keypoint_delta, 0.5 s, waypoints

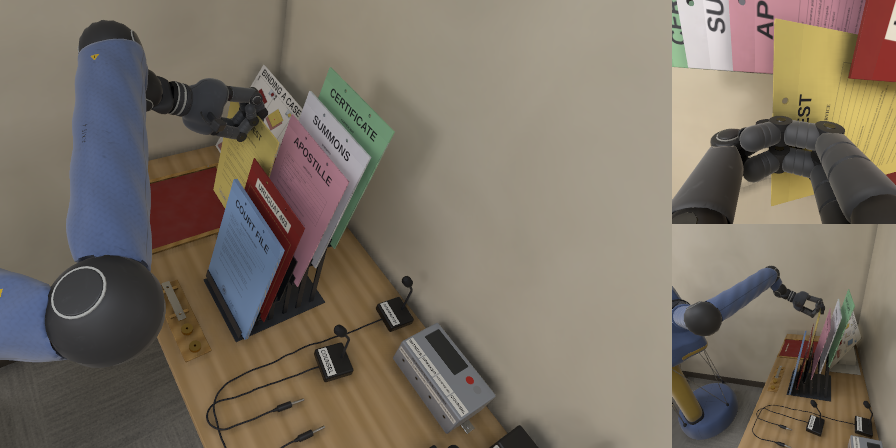R -49 625 841, 77 44 46, -37 90 -24, 0, tips 0 3 163, 15 -25 119, -15 -25 118. Base. Camera 1014, 13 73 67, 98 -18 0

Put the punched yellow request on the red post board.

R478501536499499501500499501t500513490i500497500m500499502 B500500500
